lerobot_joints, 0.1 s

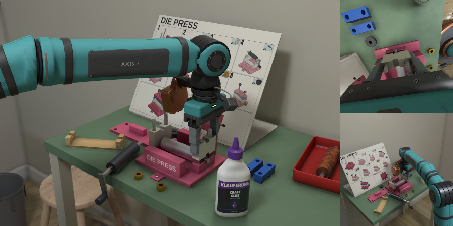R joints 40 9 86 0 85 -115, 590 -446 85, 0 0 -100, -97 26 0, 69. Camera -274 -767 578, 82 40 -41, 43 -90 -1
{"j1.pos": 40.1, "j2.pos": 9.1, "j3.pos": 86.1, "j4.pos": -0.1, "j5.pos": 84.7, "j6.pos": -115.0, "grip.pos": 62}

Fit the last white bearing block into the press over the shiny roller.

{"j1.pos": 40.1, "j2.pos": 9.0, "j3.pos": 87.0, "j4.pos": -0.1, "j5.pos": 83.8, "j6.pos": -115.0, "grip.pos": 55}
